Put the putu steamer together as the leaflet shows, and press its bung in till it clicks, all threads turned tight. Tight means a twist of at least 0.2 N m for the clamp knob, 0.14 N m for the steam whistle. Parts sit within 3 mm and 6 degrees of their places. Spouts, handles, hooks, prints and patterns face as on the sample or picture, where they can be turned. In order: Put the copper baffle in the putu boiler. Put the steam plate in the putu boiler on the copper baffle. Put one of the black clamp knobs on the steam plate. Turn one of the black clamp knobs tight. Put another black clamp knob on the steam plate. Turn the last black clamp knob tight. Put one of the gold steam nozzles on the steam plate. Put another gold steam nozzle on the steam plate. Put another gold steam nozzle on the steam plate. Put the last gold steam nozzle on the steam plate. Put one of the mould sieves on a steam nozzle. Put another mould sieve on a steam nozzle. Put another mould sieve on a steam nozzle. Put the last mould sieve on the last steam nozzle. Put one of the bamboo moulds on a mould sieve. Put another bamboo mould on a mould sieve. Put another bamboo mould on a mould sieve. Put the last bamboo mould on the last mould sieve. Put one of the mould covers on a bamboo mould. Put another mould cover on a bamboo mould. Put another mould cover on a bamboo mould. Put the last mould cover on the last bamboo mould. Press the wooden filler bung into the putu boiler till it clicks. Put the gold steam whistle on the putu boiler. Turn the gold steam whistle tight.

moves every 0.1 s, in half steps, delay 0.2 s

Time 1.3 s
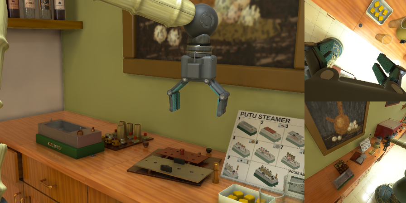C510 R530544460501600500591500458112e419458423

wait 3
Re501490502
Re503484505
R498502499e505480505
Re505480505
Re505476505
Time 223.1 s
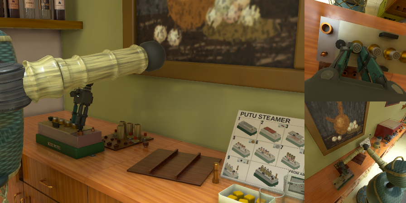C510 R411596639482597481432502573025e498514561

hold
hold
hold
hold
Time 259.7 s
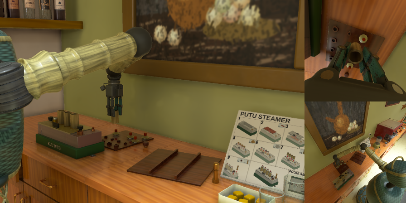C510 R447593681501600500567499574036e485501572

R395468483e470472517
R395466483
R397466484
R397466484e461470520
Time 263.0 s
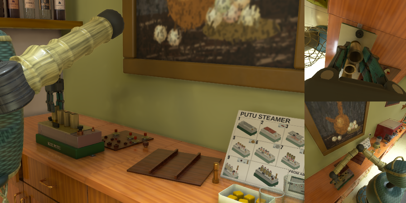C510 R376586664500600500567500574036e458485587

R500510500
hold
hold
R500502500500500500513
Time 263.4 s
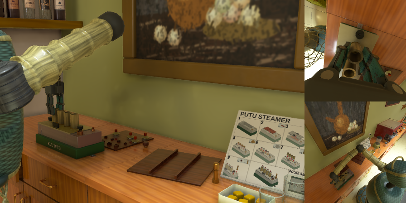C510 R376589665500600500567500574036e457486587

hold
hold
hold
hold
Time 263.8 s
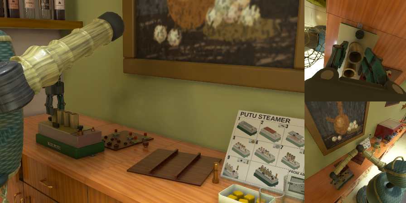C510 R376589665500600500567500574049e457487587

hold
R500488500
R500472500
R502450499e503480488
R511436499500500500479e512476480
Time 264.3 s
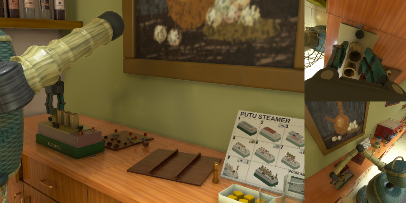C510 R376587665500600500567500574049e457486587

R544450498e531480469
R578476495e550492462
R600504492e561506459
R606522492e561516461
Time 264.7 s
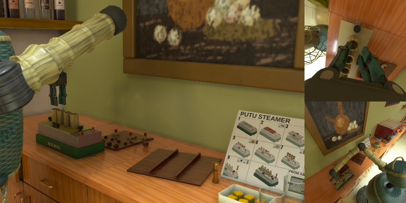C510 R383576664500600500568500574027e461481583

R602530493e558522464
R599532494e554520463
R602532493e552522463
R604530493e550524462
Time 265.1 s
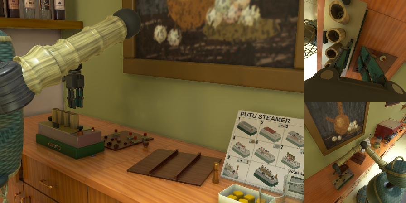C510 R405581663500600500567500574028e474484574

R604532493e548524463
R602532493e546524463
R602530493e541524466
R602530493e539524463
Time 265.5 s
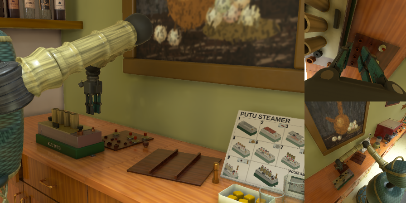C510 R428588662499600500567500574028e486489566

R602532493e536526466
R602532493e534526468
R604530493e534530468
R602530493e531532469
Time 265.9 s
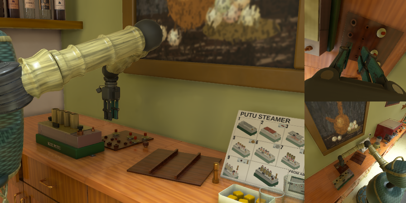C510 R448594661500600500567500574028e495495558

R597534494e526530474
R587538495e520528481
R555540497e513528491
R527540499e506524500
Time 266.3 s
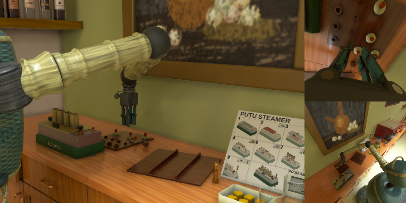C510 R473602660499600500567501574028e502502552

R509534498e503520505
R500524500
R498514499
R498510499
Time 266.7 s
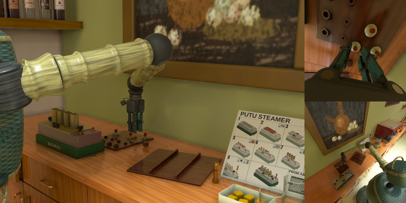C510 R479610660500600500567500574028e504508551

R498508499
hold
R500502500
hold
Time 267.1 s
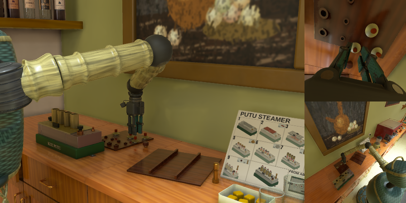C510 R479612660500600500567500574028e504509551

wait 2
R498508499
R498516499
R500524500
R500526500
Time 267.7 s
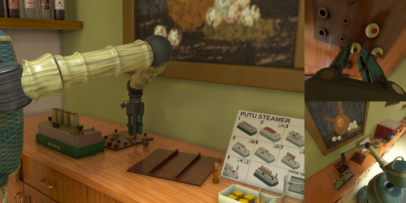C510 R479614659500600500567500574028e504509551

R500522500
R500516500e501514502
R500508500
hold
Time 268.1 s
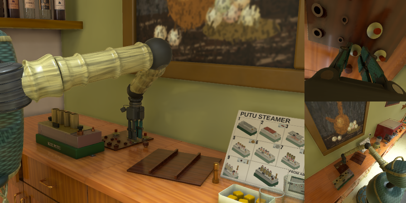C510 R479619660500600500567500574028e503511553

hold
R498500499500500500479
hold
hold
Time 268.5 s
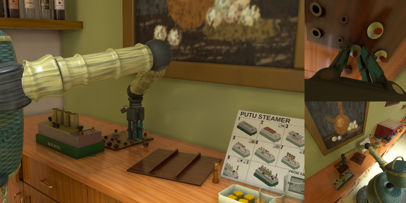C510 R479620660500600500567500574027e504513553

hold
hold
R500500500500500500497
hold
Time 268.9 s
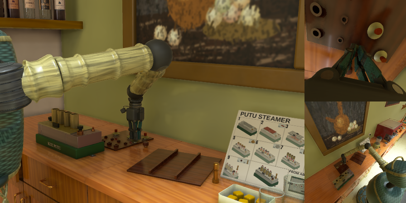C510 R479620659500600500567500574009e504513553

hold
R500488500
R496472499
R482454497
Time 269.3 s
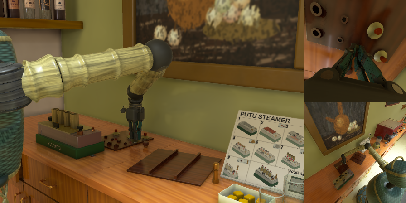C510 R479619659500600500567500574008e504513553

R463442492e495462495
R436438484e493456494
R417440479e490456497
R408442479e485452502
